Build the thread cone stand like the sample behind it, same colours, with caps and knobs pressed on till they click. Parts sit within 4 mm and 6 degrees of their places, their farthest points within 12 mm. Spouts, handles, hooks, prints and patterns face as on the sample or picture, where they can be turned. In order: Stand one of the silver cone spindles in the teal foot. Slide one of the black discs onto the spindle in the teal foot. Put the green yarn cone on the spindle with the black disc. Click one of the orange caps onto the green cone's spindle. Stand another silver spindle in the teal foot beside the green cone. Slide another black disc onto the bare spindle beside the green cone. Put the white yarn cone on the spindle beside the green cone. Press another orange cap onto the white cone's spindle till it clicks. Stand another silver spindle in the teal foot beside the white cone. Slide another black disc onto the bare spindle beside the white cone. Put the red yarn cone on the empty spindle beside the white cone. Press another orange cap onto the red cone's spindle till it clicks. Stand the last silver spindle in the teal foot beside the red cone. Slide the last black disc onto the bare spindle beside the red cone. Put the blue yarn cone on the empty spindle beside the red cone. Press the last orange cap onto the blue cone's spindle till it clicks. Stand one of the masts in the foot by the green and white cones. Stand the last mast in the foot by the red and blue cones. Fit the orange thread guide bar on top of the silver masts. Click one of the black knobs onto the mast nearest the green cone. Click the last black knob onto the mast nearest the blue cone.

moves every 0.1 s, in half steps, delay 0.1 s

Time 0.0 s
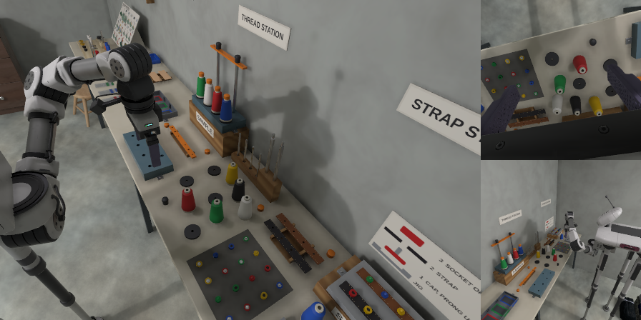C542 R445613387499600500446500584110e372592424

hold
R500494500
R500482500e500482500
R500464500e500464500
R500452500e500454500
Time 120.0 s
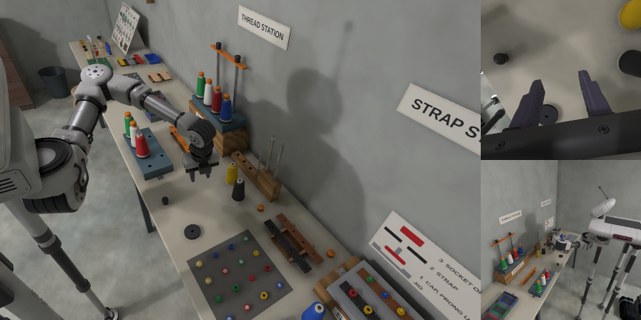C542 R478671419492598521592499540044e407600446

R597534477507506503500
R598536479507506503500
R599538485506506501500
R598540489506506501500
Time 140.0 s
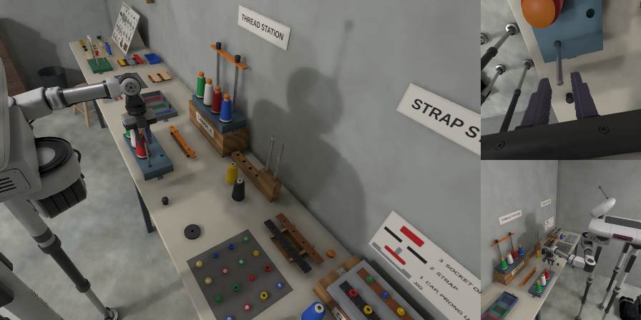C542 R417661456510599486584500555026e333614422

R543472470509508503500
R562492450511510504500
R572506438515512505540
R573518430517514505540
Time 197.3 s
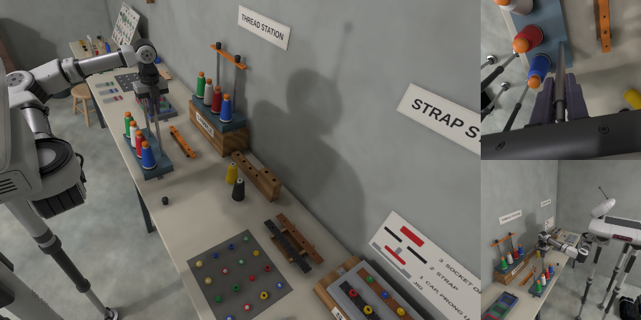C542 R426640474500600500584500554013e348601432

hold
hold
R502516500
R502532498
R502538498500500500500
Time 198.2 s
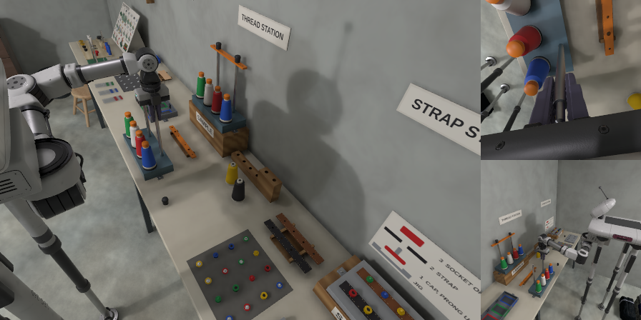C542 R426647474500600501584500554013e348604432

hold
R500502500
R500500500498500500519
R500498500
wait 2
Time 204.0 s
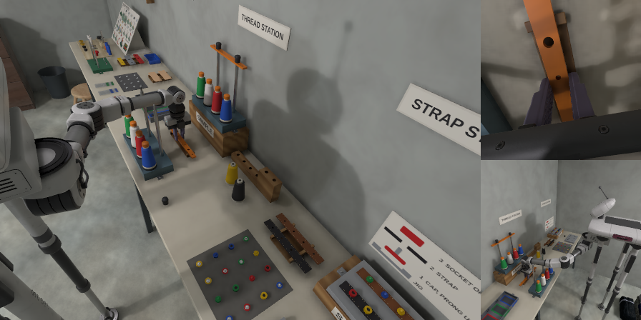C542 R437698514500600500584500555021e377630447

R491410495
R488398492
R484388491
R481388487
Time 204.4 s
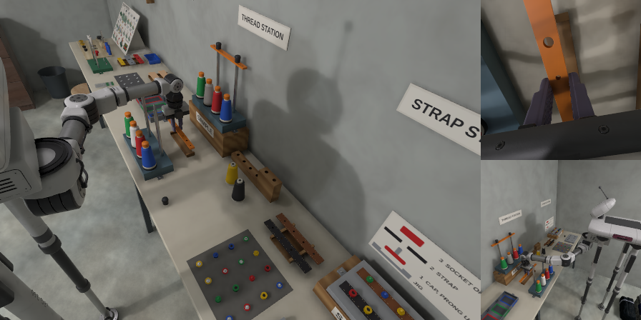C542 R436682513500600500584500555021e374623447

R479390485
R477390486
R474392482
R472392481
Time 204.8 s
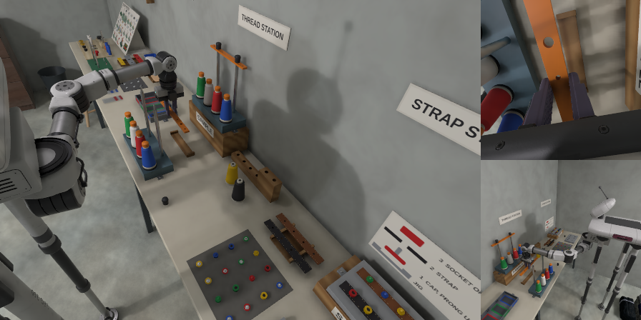C542 R431658510500600500584500554021e370611445

R468394479e480452481
R466396478e483456483
R465406476
R466418478
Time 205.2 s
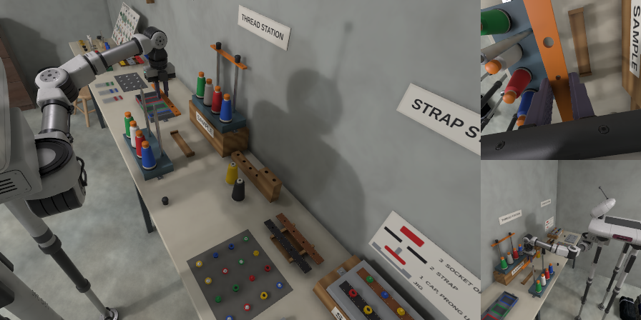C542 R424633504500600500584500554021e365598440

R470444481
R479466485
R488486492
hold
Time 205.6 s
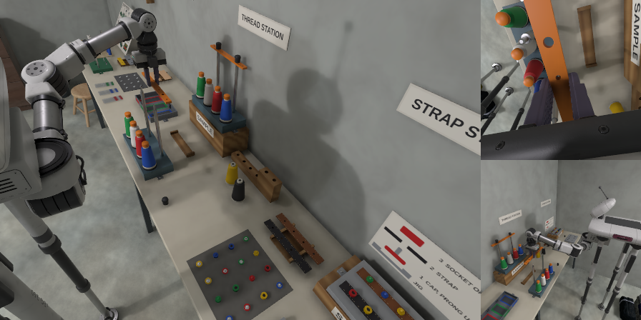C542 R419623500500600500584500554021e362594437

R500500500
hold
R498500498
R484504491
R469510483
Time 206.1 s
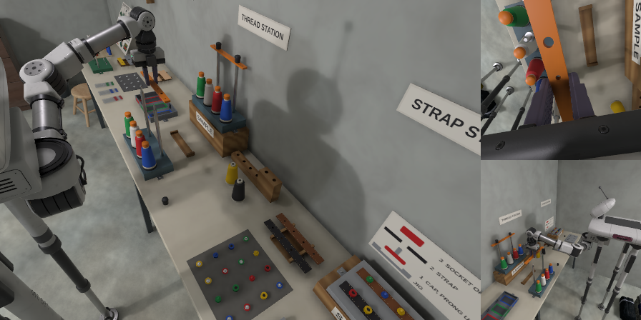C542 R419623500500600500584500554021e362594437

R464520480
R473528483
R486528490
R495524497
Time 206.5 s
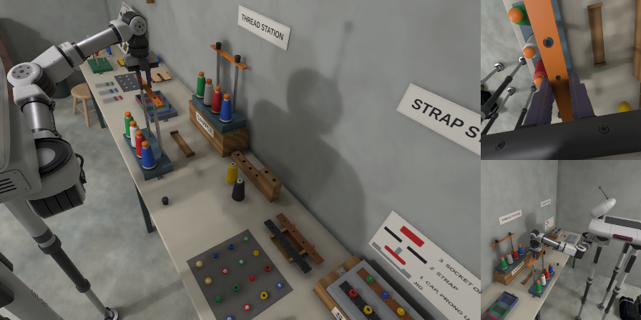C542 R412627496500600500584500554021e353596433

R498520500500502500500
R500520500
R502520500
R502520500e495496495
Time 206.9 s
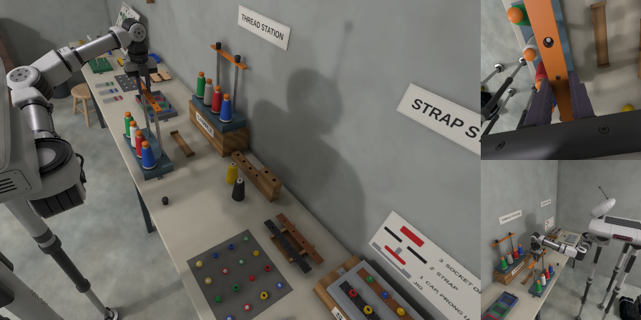C542 R412632496500600500584500554021e352598433

R500518500e497490494
R500514498e497490494
R500510498e497496496
R500504500
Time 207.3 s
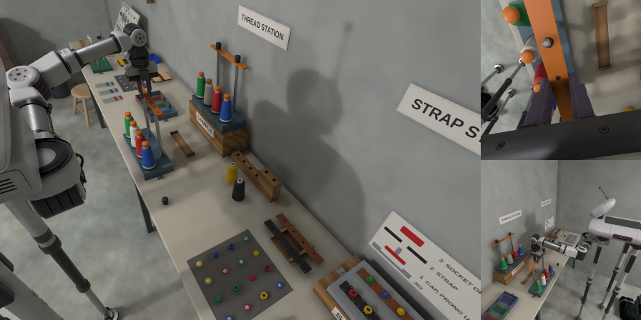C542 R412635496500600500584500554021e352597433

R500500500500498500500
hold
hold
R500500500500500500517
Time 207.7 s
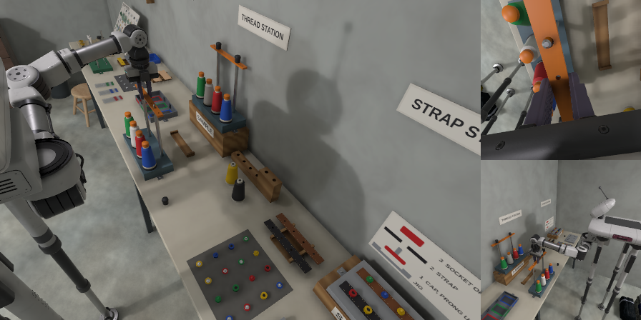C542 R412636496500600500584500554021e351597432

hold
hold
hold
hold
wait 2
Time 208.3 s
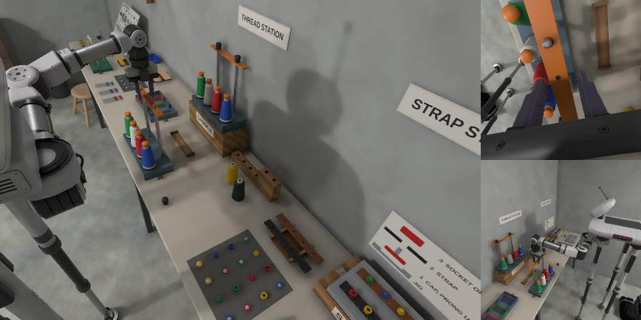C542 R412636496500600500584500554038e351597432

hold
R498478500
R497458496
R494456477
R487472451
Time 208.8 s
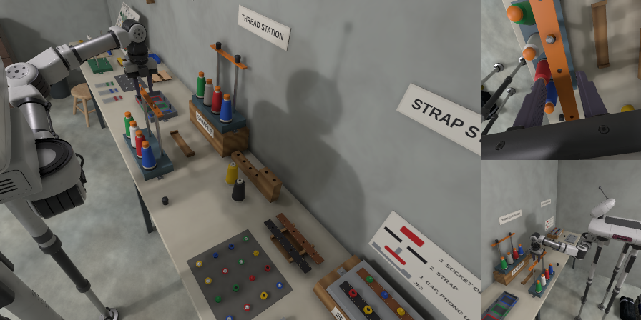C542 R412630495500600500584500554038e352595432

R486490423
R491506402
R499522392500500500500
R507532393500500498506
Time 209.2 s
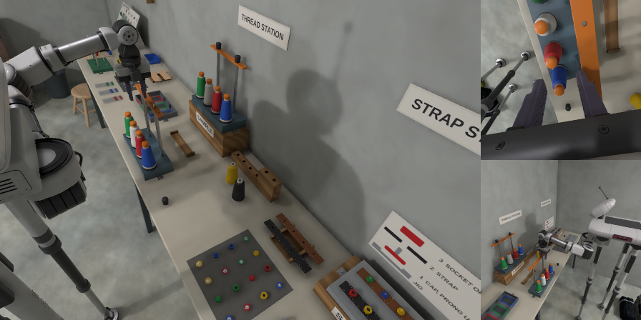C542 R410630475500600500584500554038e340592422

R514540398
R521544401
R527550402
R532554407
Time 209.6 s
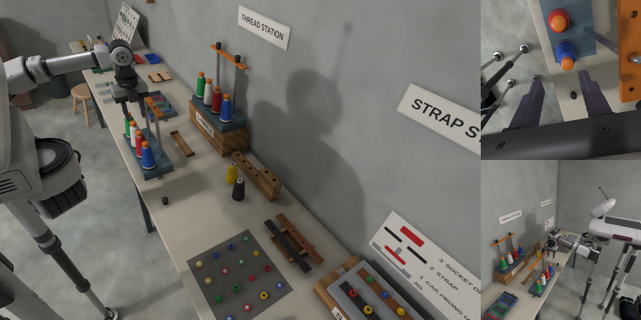C542 R413638457500600500584500554044e334594417

R537558412
R542562417e504514513
R545566421e514516524
R548570427
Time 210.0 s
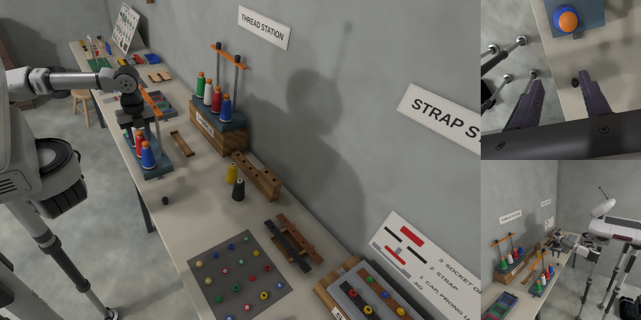C542 R422653437500600500584500555044e334596418

R549574432
R550578438500502498500
R549584445
R547588453
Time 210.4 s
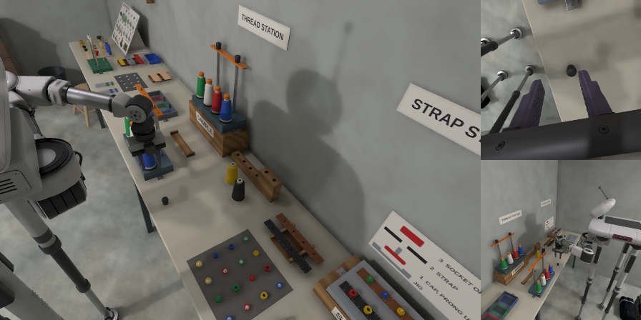C542 R431667425500600500584500554044e340598425

R542590462
R538590471e555544549
R525580479
R514562489
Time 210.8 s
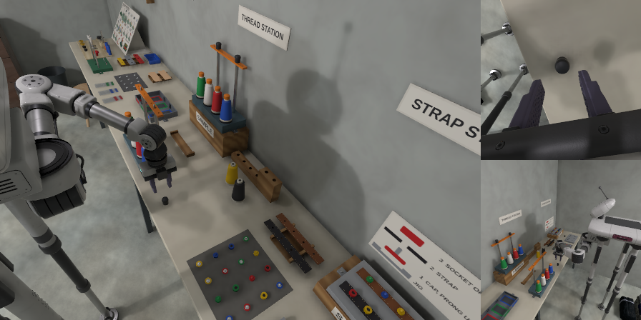C542 R439686418500600500584500554044e353605436

R506534497
R502512500
hold
hold
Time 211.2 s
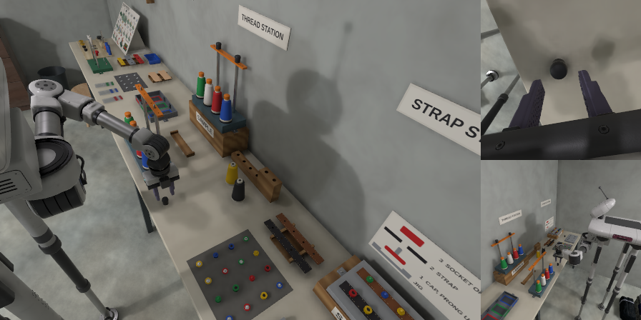C542 R441693417500600500584500554044e357610439

hold
R496518503
R493538505
R494544503
R498536500
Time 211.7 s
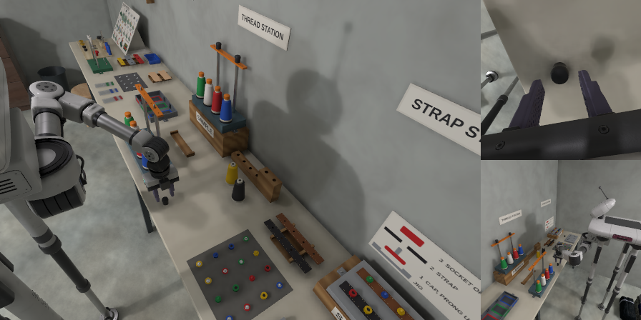C542 R439698418500600500584500554044e357613439

R500520500
hold
R500500500
hold
R500500500500500500460
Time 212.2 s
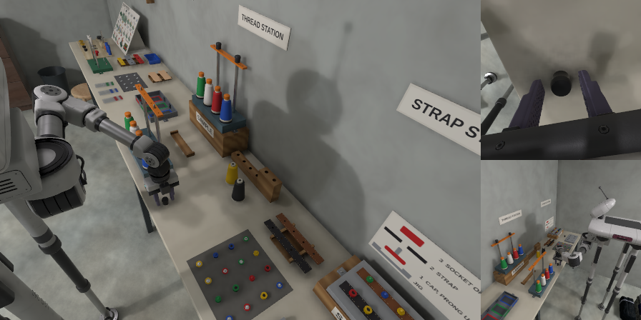C542 R439701418500600500584500554044e357615440

R500500500500500500460
R500500500500500500460
hold
R500500500500500500460
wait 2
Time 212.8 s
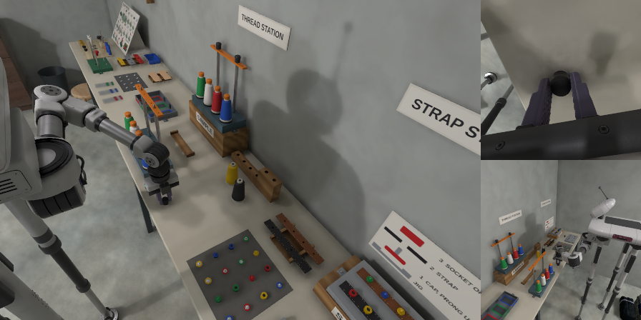C542 R439701418500600500584500554023e357615440

hold
R496476503
R491450506
R478428516
R468416526
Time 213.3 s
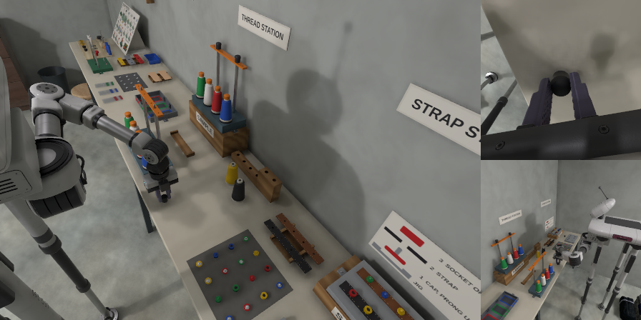C542 R438695419500600500584500554023e353608436

R458412538e436454446
R455414545e435460442
R454418551e443468443
R455420555e452474448
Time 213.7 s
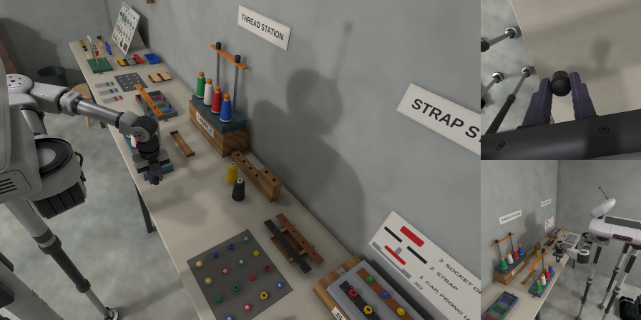C542 R431678425500600500584500554023e343601428

R454422559e459480452
R454424563500498502500e469482461
R457428567
R461430568
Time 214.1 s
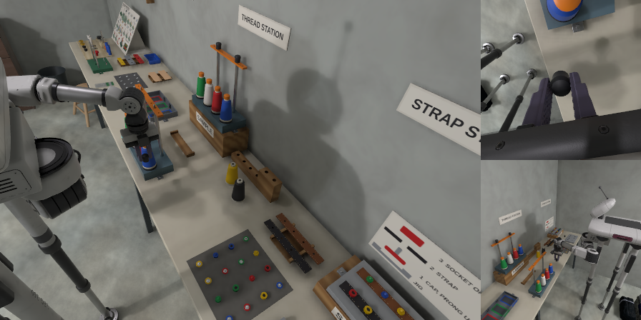C542 R421662437500600500584500554023e334596417

R462432572
R465436575
R465440579
R470442583
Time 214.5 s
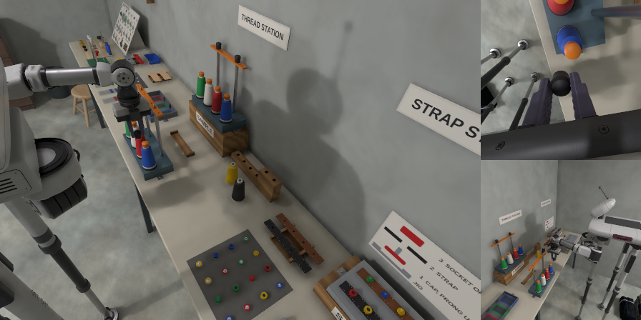C542 R413645454500600500584500555023e332593414

R473444586500500502500
R477446587
R482450591
R486454594
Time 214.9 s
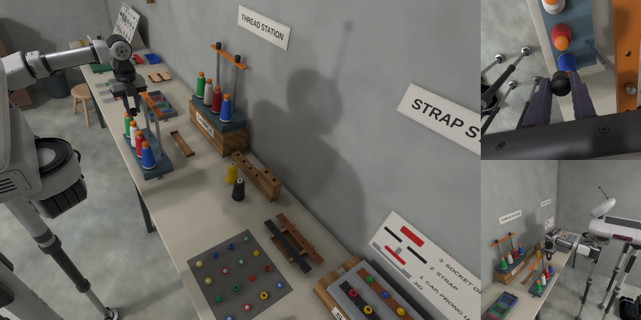C542 R408635470500600499584500554023e336590417

R490458595
R497462596
R504470591500500502500
R508480582
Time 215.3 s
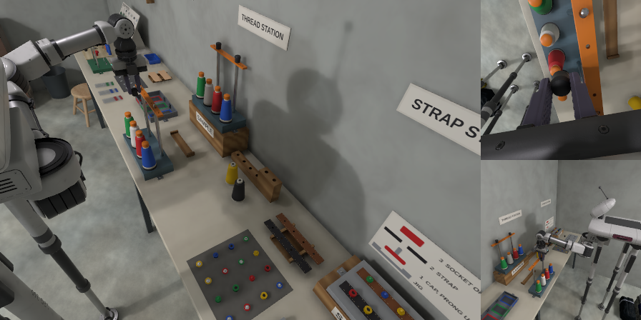C542 R405625489500600500584500554023e346588425

R509492561
R509502541
R506504521
hold
